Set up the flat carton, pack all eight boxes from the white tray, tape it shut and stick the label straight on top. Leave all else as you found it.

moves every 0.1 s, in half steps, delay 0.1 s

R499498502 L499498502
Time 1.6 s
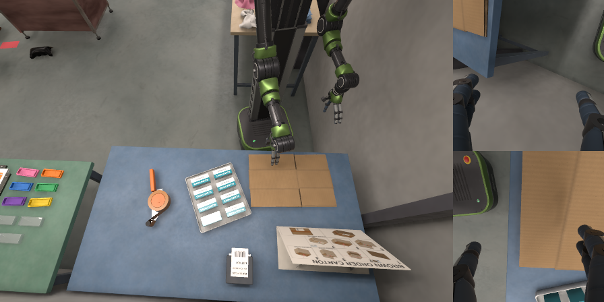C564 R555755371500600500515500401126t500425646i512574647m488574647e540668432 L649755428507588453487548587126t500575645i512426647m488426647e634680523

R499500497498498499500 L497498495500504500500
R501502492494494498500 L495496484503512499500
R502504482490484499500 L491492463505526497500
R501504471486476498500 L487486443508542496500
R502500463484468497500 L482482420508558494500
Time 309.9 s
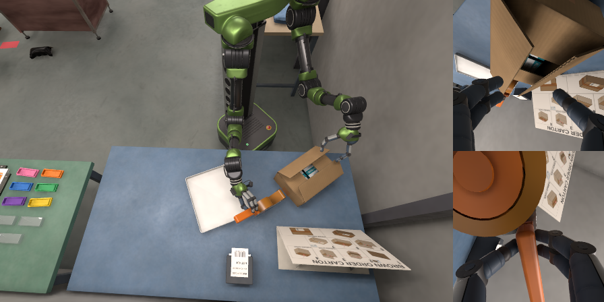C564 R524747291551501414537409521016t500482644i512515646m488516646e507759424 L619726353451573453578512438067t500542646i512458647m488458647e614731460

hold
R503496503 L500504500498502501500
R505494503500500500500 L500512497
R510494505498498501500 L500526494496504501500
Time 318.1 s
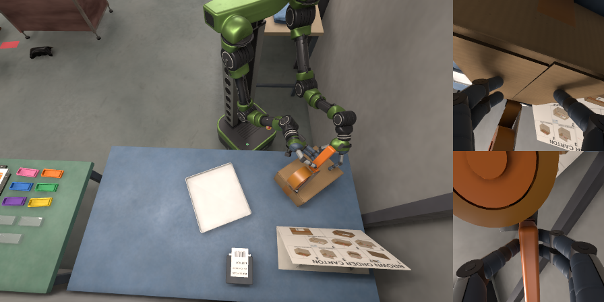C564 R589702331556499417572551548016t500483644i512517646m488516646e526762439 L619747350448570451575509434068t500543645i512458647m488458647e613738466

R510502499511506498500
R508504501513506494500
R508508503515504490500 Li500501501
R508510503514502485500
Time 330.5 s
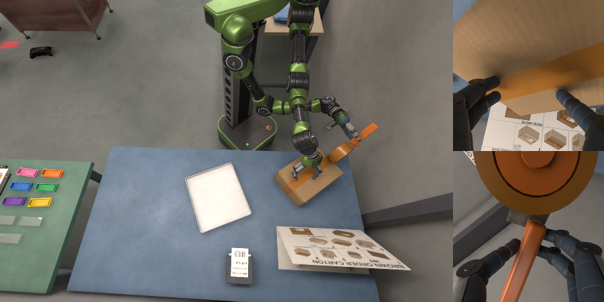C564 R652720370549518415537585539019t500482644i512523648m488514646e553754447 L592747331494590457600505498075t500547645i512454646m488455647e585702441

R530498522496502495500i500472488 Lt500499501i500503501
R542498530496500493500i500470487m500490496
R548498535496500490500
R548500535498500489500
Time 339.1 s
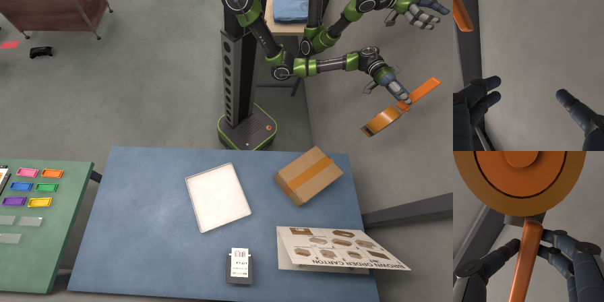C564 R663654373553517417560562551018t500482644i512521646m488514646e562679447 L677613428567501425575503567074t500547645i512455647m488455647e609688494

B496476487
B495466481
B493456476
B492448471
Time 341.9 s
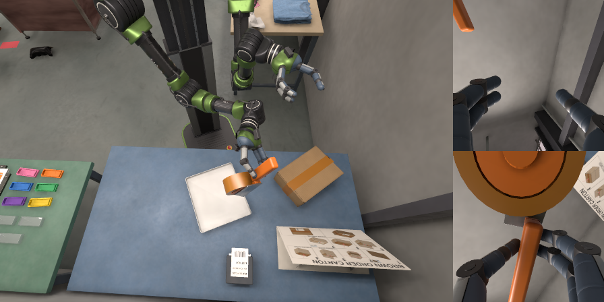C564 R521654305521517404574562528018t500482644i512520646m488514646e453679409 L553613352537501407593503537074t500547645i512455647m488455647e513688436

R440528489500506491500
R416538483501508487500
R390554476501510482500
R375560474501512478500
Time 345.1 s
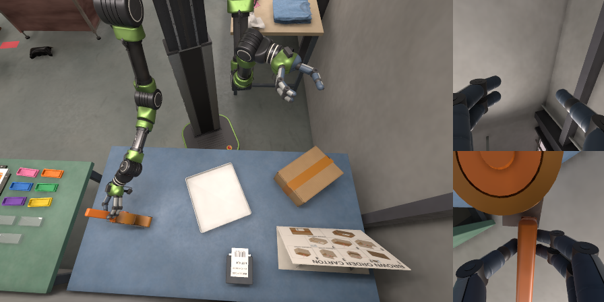C564 R359740285482524405588461474016t500481645i512516645m488513647e402693415 L553612352537501407593502537074t500547645i512455647m488455647e514688436

R507510513524536493500t500521491i500478491m500493497
R508504514528542490500
R507504516530544487500
R505502519529544484500
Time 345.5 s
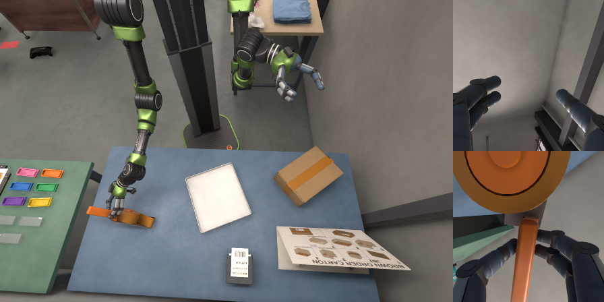C564 R359743288465538415577460450017t500481645i512516644m488513646e403692408 L553612352537501407593502537074t500547645i512455647m488455647e514688436

R506504522529544482500
R505506523527544481500
R505508523527544481500
R504510525525544480500
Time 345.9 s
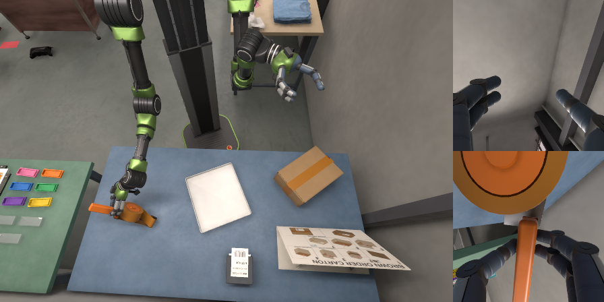C564 R360745291451556433556461426017t500481645i512516644m488513646e404688399 L553612351537501407593502537074t500547645i512455647m488455647e514688436

R505512528523544476500t500522490i500480491
R506514531521544475500
R505516532519544474500
R507518533517542473500
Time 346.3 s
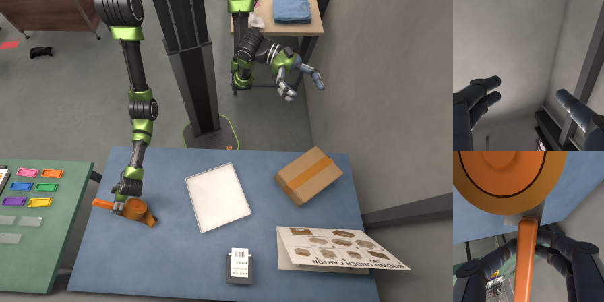C564 R361748296446571455528465410017t500481645i512516644m488513646e403682389 L553612351537501407593502537074t500547645i512455647m488455647e514688436

R507520536514542471500
R511520538512544470500
R515522538510544469500i500481493m500491497
R519522540509544468500
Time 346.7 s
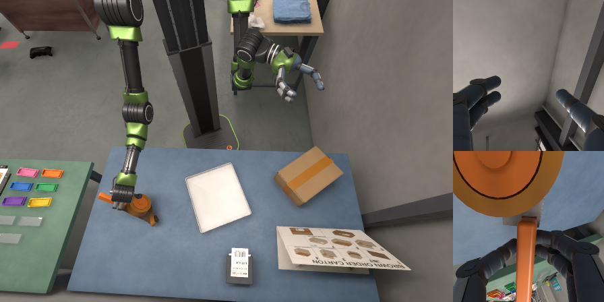C564 R362752303450583475498470405016t500481645i512516644m488514646e399677382 L553612351537501407593502537074t500547645i512455647m488455647e514688436

R522526542506544469500
R526526544504544468500
R530528542501544469500
R532528541500542468500
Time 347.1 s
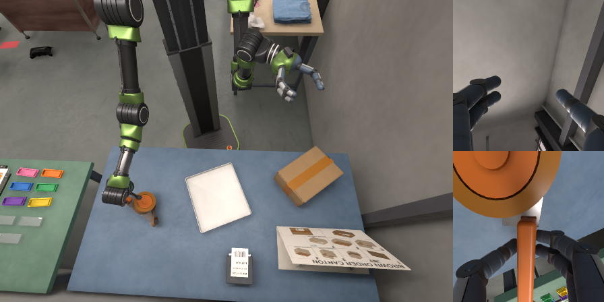C564 R366757310463592490467477408016t500481645i512516644m488514647e396676381 L553612351537501407593502537074t500547645i512455647m488455647e514688436

R538532539497542469500
R542532539493542467500t500522490m500490496
R546534537492544468500
R548532533491542470500
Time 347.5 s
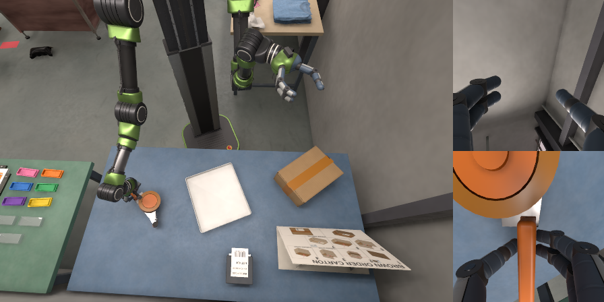C564 R373764317479598495441484421016t500482645i512516644m488514647e393679386 L553612351537501407593502537074t500547645i512455647m488455647e514688436

R547530531489540474500
R545528525489536475500i500482493m500489495
R543526522488532480500
R539522517489528483500
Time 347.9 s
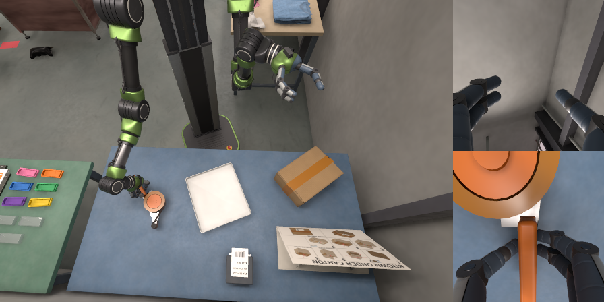C564 R381770321494600492422490438016t500482644i512516645m488515647e394684394 L553612351537501407593502537074t500547645i512455647m488455647e514688436

R535518515490524485500
R530514512491520488500t500520491m500487495
R523510508493514492500
R517508507497510494500
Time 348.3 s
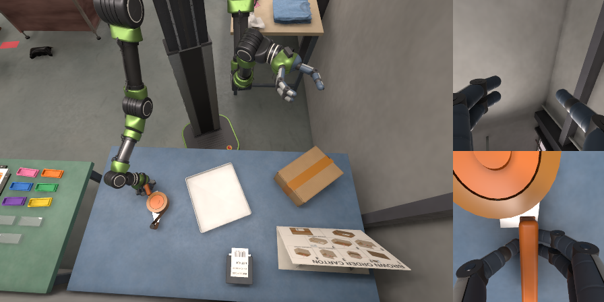C564 R387773323501599487413494451016t500483644i512517645m488516647e395687400 L553612351537501407593502537074t500547645i512455647m488455647e514688436

hold
R506508506499502497500
Rt500519492m500486494
hold
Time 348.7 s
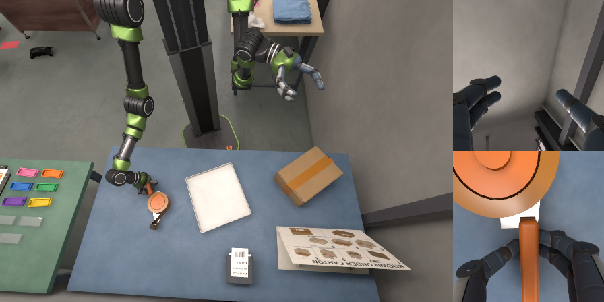C564 R388773323503599485412496454016t500483644i512517645m488516647e395688401 L553612352537501407593502537074t500547645i512455647m488455647e514688436

hold
R503506504t500510497i500490497m500492498
R501504503t500499500i500499500m500500501
R499500502t500498500i500501500m500501500
R497496501t500497500i500502500m500502500
R496492500t500497500i500503500m500503499
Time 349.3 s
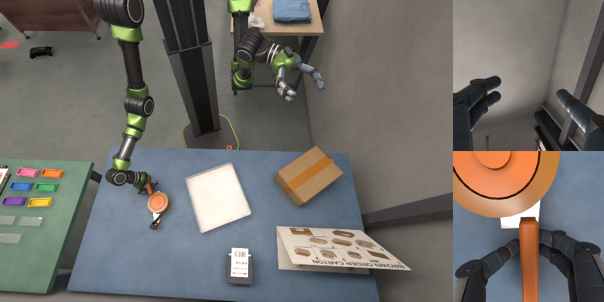C564 R388773323503599485412496454020t500481644i512519646m488518647e395688401 L553612351537501407593502537074t500547645i512455647m488455647e514688436

R494488499t500492500i500508500m500511499
R496486500t500484501i500512501m500515500
R497480501
R501466503t500493501i500507501m500507500
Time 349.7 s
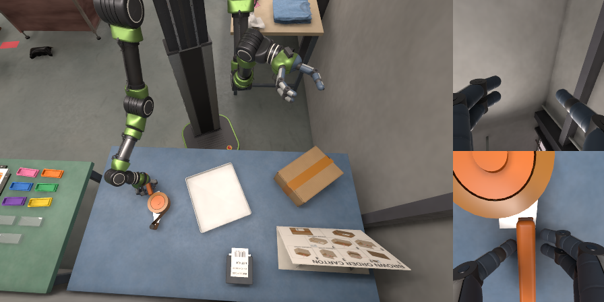C564 R387771323503599485412496453041t500470645i512528646m488529647e395688401 L553612352537501407593502537074t500547645i512455647m488455647e514688436

R502452501 L503502504499500502500
R504440497498500503500 L505512503497498510500
R505436496495500504500 L509526505495496518500
R509444491492498507500 L513546505489494533500
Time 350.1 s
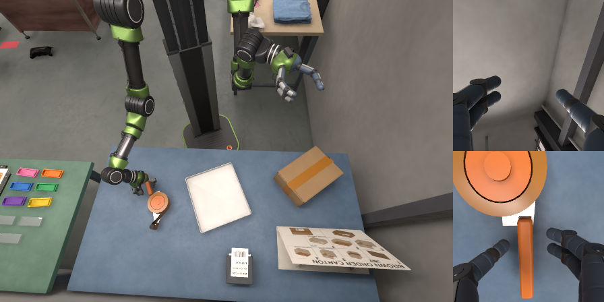C564 R388763322502599485412495453050t500466645i512532647m488533647e396689404 L553614351537501407593505537074t500547645i512455647m488455647e514688437

R514456487491496509500 L519568506484492546500
R519470483490494510500 L522588505480488560500
R520478481489494512500 L526600507477484570500
R520484481487494511500 L526608507477480574500
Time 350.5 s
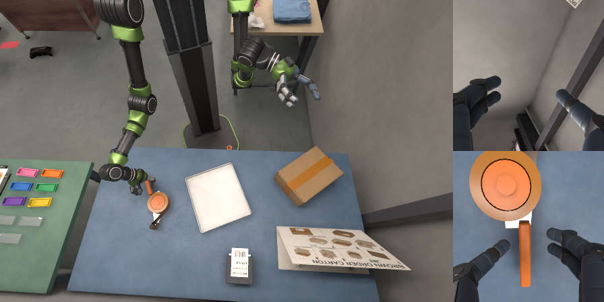C564 R390756320498598479413488452050t500466645i512533647m488533647e398690406 L556626352542503409585535540074t500547645i512455647m488455647e514691443

R520486481487492511500 L523610508477480574500
R519488483487492511500 L520608509477478574500
R520488484489490512500 L517608510477476574500
R520490484488492514500 L516606509479474575500
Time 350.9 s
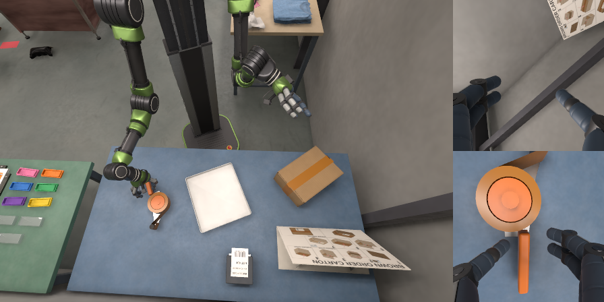C564 R393754316492596472417478449050t500466645i512533647m488533647e400691407 L560645353550510414555573540074t500547645i512455647m488455647e515693449

R521492482488490514500 L516606509480474573500
R520494484488490514500 L513604510480472573500
R520494484488490514500 L510604510482470574500
R520494484489492512500 L508602511484470574500
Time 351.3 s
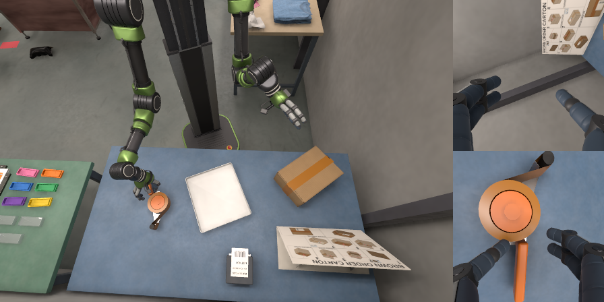C564 R396753312486592464422468446050t500466645i512533647m488533647e403692409 L563664354557523421511593535074t500547645i512455647m488455647e516694454

R520494484489492512500 L506598510484468574500
R520494484488492514500 L505594512487468573500
R519496486488490514500 L502590513490466572500
R519496486488490514500 L501586514494466572500
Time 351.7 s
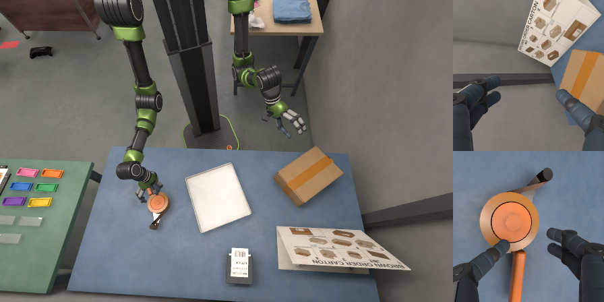C564 R400752309481588457428458445050t500466645i512533647m488533647e405692410 L563682356557541429464590523074t500547645i512455647m488455647e517695457

R519496486489490512500 L498586515496464573500
R519494486489492512500 L498582515498464574500
R519494486489492512500 L496578516499464572500
R518496487488492514500 L496574516501464572500
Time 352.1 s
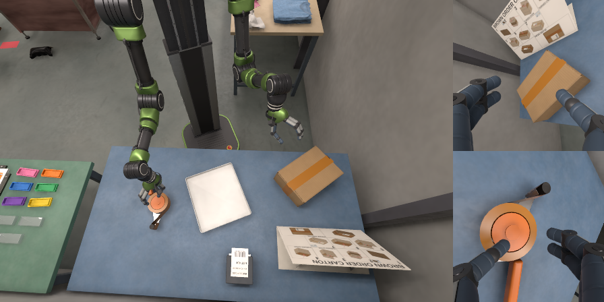C564 R403752306477584450434449445050t500466645i512533647m488533647e406692411 L563697358549563440426566508074t500547645i512455647m488455647e519695458

R518496487488490514500 L494572515501464572500
R518496487488490514500 L493570517503462573500
R518494487487490511500 L493568517506462572500
R518494487489492512500 L493566517507462570500
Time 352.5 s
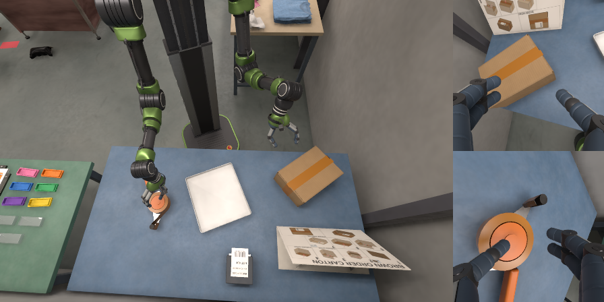C564 R406751303473578443442440445050t500466645i512533647m488533647e408693412 L562711361530581450405529489074t500547645i512455647m488455647e521695459

R518494487489492512500 L493564517507462570500
R518496487489492512500 L493560517507462570500
R517496489489490512500 L493558517509462571500
R517496489489490512500 L493556517509462571500
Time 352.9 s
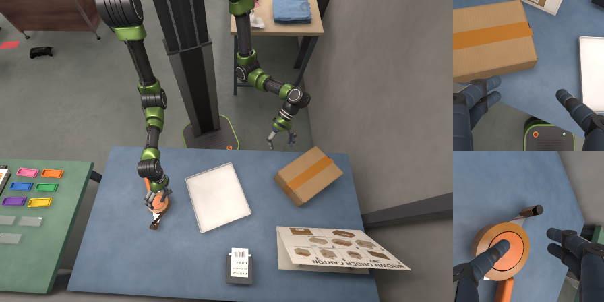C564 R409750300471572437449432447050t500466645i512533647m488533647e409693413 L560722363504590458406488467074t500547645i512455647m488455647e524695460

R517494489489492512500 L493554517510464569500
R517494489489494512500 L493548517511466563500
R514494492490494510500 L495542513508470555500
R510496494493494508500 L496530511507478541500
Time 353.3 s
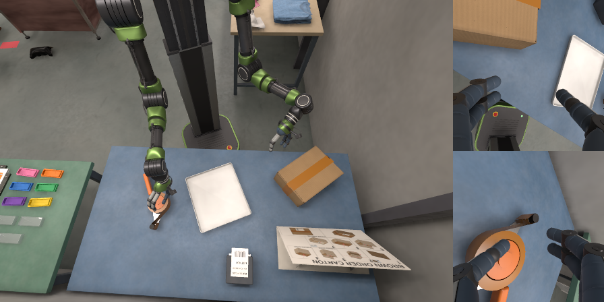C564 R413749298469565431457425449050t500466645i512533647m488533647e410693414 L558732366475589461428456447074t500547645i512455647m488455647e526694461

R506498497495496504500 L498520508505484528500
L497510505503492515500
R500498500
hold
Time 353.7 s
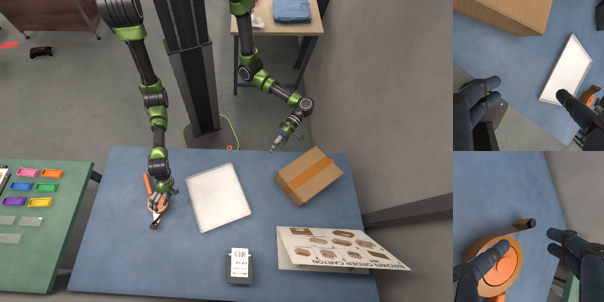C564 R414749297469562428460423450050t500466645i512533647m488533647e411693414 L557735367464585461441447439074t500547645i512455647m488455647e526694461

hold
hold
hold
B506504504
B515512510
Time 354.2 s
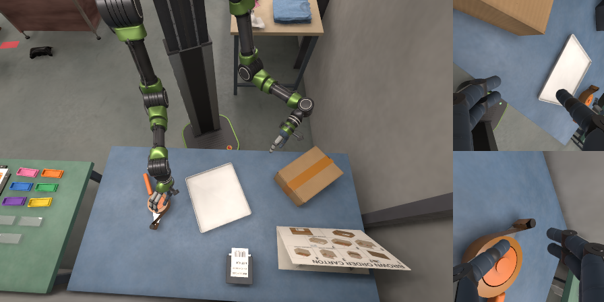C564 R414749297469562428460423450050t500466645i512533647m488533647e412693413 L558735367464584460441447439074t500547645i512455647m488455647e527694461

B526522517
B535530523
L513506498 B542536529
B547540532
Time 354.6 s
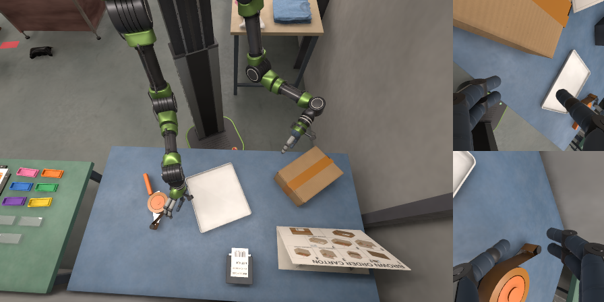C564 R441749286474562426463423448050t500466645i512533647m488533647e431693402 L580735365467585458445447436074t500547645i512455647m488455647e544694456

B548541533
B547540532
B544538531
B539533527
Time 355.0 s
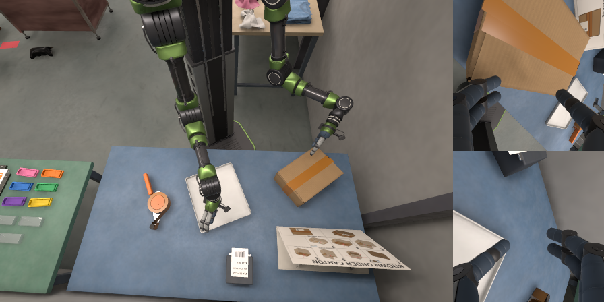C564 R483749273481563424469423444050t500466645i512533647m488533647e461693388 L613736365471584455452447431074t500547645i512455647m488455647e567694453

B530526521
B520517514
B510508507
hold
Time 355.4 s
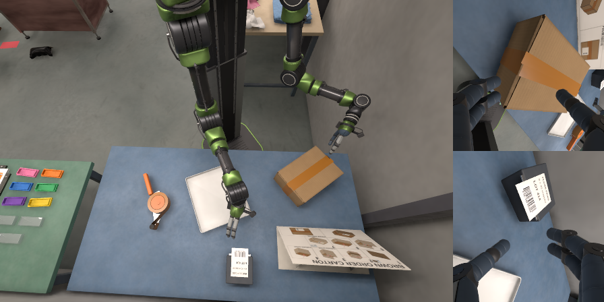C564 R503749268484562424472423443050t500466645i512533647m488533647e475693382 L630736366472584454455446429074t500547645i512455647m488455647e579694452

hold
hold
hold
hold
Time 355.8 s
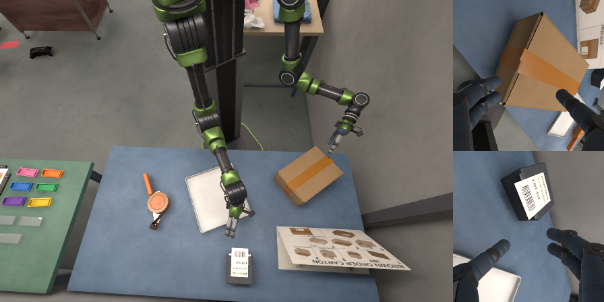C564 R501749269485562423471423443050t500466645i512533647m488533647e475693382 L627735366473585454455447429074t500547645i512455647m488455647e579694452

hold
hold
hold
hold
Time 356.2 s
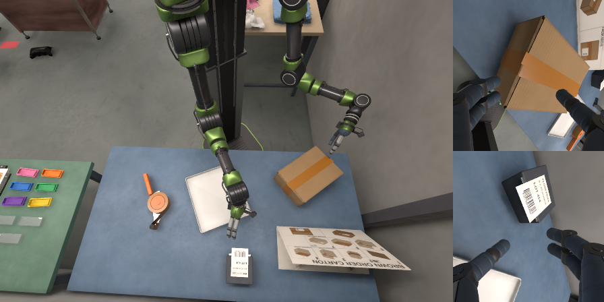C564 R502749268484562423471423443050t500466645i512533647m488533647e475693382 L629735366473584454455446429074t500547645i512455647m488455647e579694452

hold
hold
hold
R505508497495496503500t500495500i500505500m500505500 L499500502
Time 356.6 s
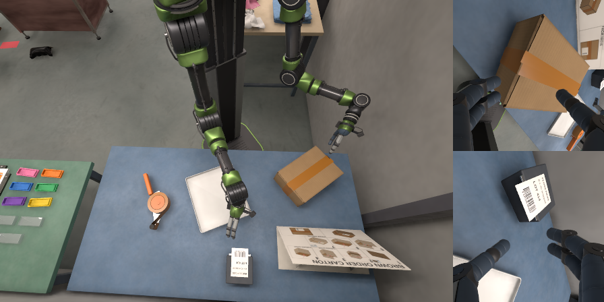C564 R502749268484562424471423443050t500466645i512533647m488533647e475693382 L628735366473584454455447429074t500547645i512455647m488455647e579694452

R511518491488492508500 L496500502499500502500
R520532483478486513500
R528544477470482519500 L494502500497500503500
R534550473468478522500 L494504500
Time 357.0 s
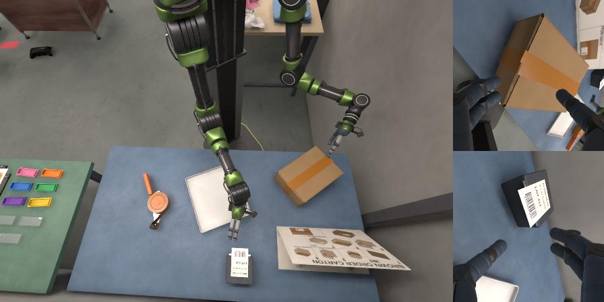C564 R505754265486553416480416450059t500461645i512537647m488538647e477693382 L628736366472584453455446429074t500547645i512455647m488455647e579694452

R535550475466476524500i500501500 L494504500499500504500
R530538481472480518500 L494502500
R520526489480484511500
R511512496
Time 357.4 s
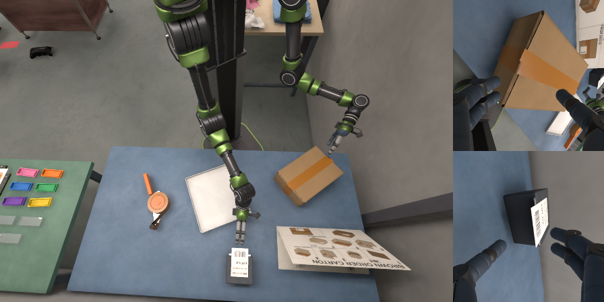C564 R511761261491536407496407464059t500461645i512538647m488538647e480692379 L627736366471583453456444429074t500547645i512455647m488455647e579694452

R503504500496496502500
hold
R499500502 L499500502
hold
Rt500504500i500496500m500496500
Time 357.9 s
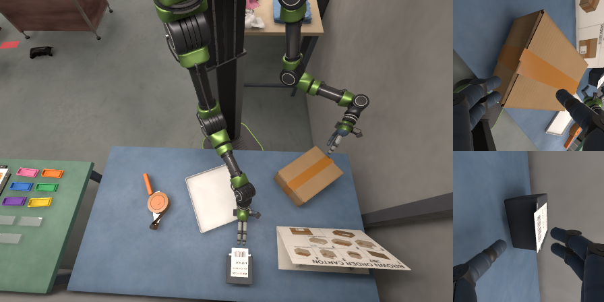C564 R511761261492534406497406466059t500461645i512538647m488538647e480692379 L627736366470583453456444429074t500547645i512455647m488455647e579694452

R497498497t500505500i500495500m500495500
R495498490500498500500t500505500i500495500m500495500
R491500479500496500500t500505500i500495500m500495500
R491500471t500505500i500495500m500495500
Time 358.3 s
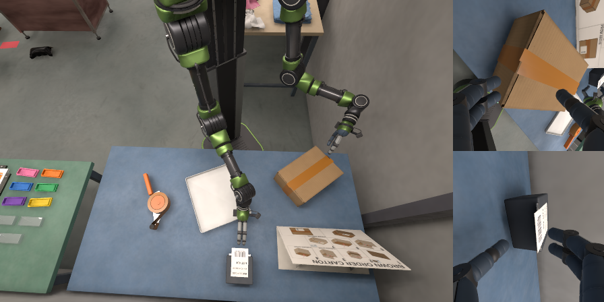C564 R511761260493534406497406466050t500466645i512533647m488533647e480691377 L627736366470583453456444429074t500547645i512455647m488455647e579694452

R490502462500496500500t500505500i500495500m500495500
R491500458t500505500i500495500m500495500
R494500461t500505500i500495500m500495500
R495498469t500505500i500495500m500495500
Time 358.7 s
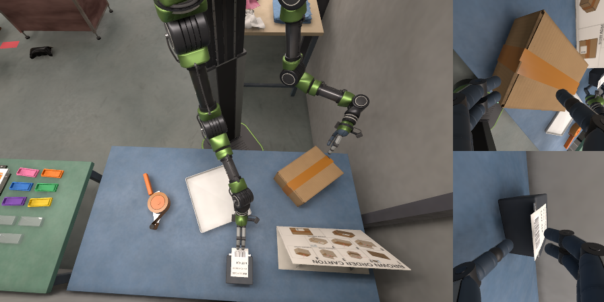C564 R510762253495534406498406466038t500472645i512528647m488528647e482688370 L627736366470583453456444429074t500547645i512455647m488455647e579694452

R497498482t500505500i500495500m500495500
R498496490t500504500i500495500m500495500
Rt500504500i500495500m500495500
R498498499t500504500i500495500m500495500
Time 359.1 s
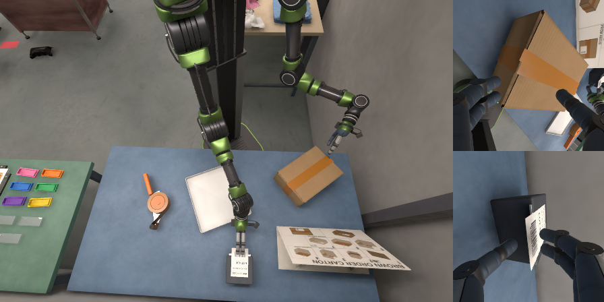C564 R509762249495534406498406466027t500477645i512522647m488522647e482687367 L627736366470583453456444429074t500547645i512455647m488455647e579694452

Rt500504500i500495500m500495500
Rt500504500i500495500m500495500
R499498502t500504500i500495500m500495500
Rt500504500i500495500m500495500
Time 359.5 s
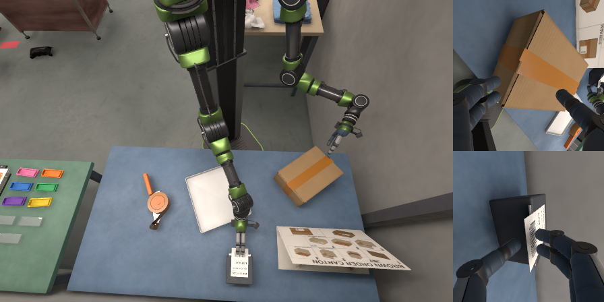C564 R509762249495534406498406466017t500482645i512516647m488516647e482687367 L627736366470583453456444429074t500547645i512455647m488455647e579694452

Rt500504500i500495500m500495500
Rt500504500i500495500m500495500
Rt500504500i500495500m500495500
Rt500504500i500499500m500494500
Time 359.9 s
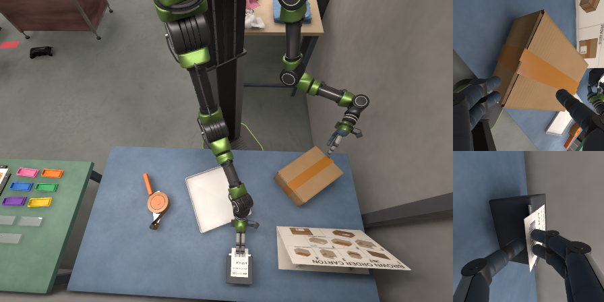C564 R509762249495534406498406466007t500487645i512511647m488511647e482687367 L627736366470583453456444429074t500547645i512455647m488455647e579694452

Rt500504500m500500499
Rt500504500m500501499
Rt500504500
R499496502t500502499i500496499m500495499
R499490502t500507496i500490496m500490497
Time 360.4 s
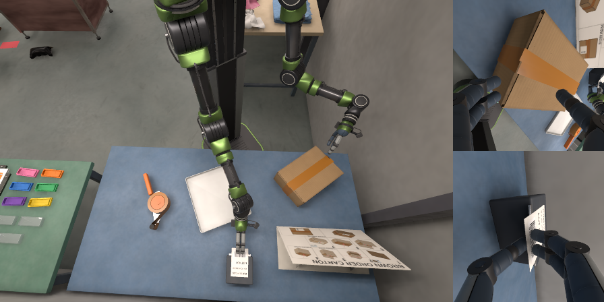C564 R509762249495534406498406466001t500493645i512511647m488511647e482687367 L627736366470583453456444429074t500547645i512455647m488455647e579694452

R499484502t500514491i500484493m500484493
R499470502t500519488i500482491m500482491
R499458502i500484492m500483492
R498440499t500517490i500484492
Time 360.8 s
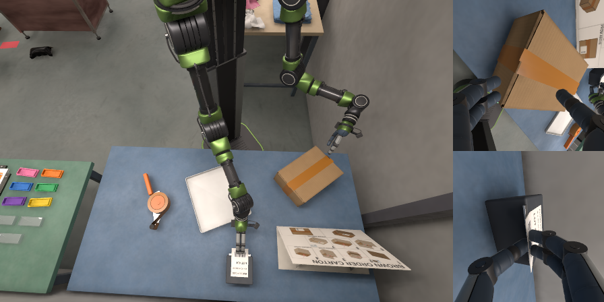C564 R509759248495534406498406466000t500495643i512507646m488507646e482688369 L627736366470583453456444429074t500547645i512455647m488455647e579694452

R498426496t500516491
R498410487
R497406485m500483492
R497410482
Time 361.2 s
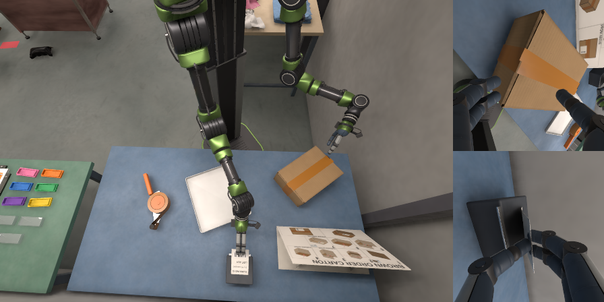C564 R509746247495534406498406466000t500496642i512507646m488507646e480689372 L627736366470583453456444429074t500547645i512455647m488455647e579694452

R499420483
R498438487
R498456493
R497476497
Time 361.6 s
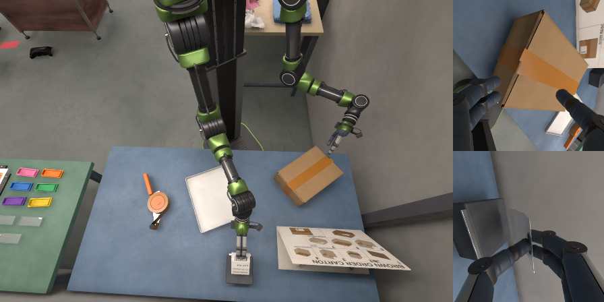C564 R509733245495534406498406466000t500496642i512507646m488507646e480689371 L627736366470583453456444429074t500547645i512455647m488455647e579694452

hold
Rt500515492i500484492
R499498502
hold
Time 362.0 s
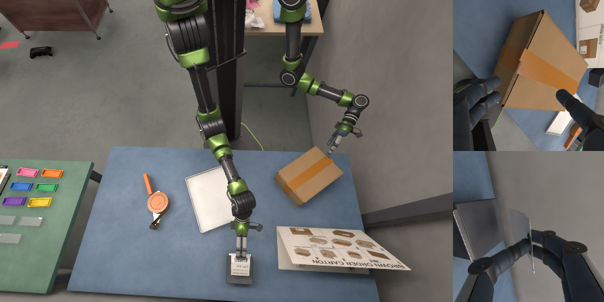C564 R509731244495534406498406466000t500496643i512507646m488507646e480689371 L627736366470583453456444429074t500547645i512455647m488455647e579694452

R502498504 Lt500496500i500504500m500504500
R511496512502494501500 Lt500488500i500511500m500512500
R522494524505486504500 Lt500488500i500511500
R543492545509476508500 Lt500488500i500512500m500512500
